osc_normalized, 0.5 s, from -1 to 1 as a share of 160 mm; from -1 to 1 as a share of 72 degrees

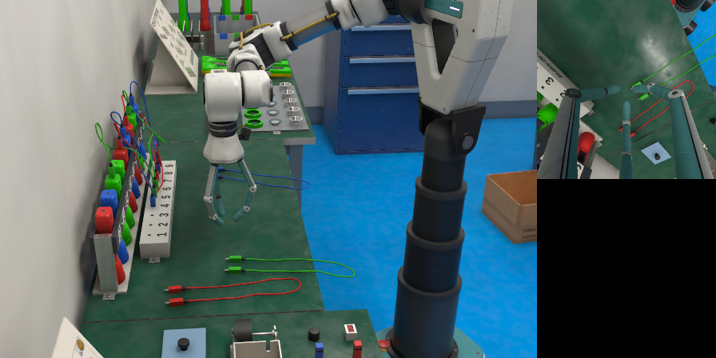R 528 -98 102, 0 0 -100, 0 100 0, 30, tips 0 -21 199, 18 10 199, -18 10 200. Base. Camera 1041 1111 863, -41 -79 -45, -89 46 0

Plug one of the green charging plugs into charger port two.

[-0.015, 0.110, -0.118, -0.001, 0.004, -0.159, 0.66, 0.000, 0.000, 0.000, 0.000, 0.000, 0.000, 0.000, 0.000, 0.000, 0.000, 0.000, 0.000]
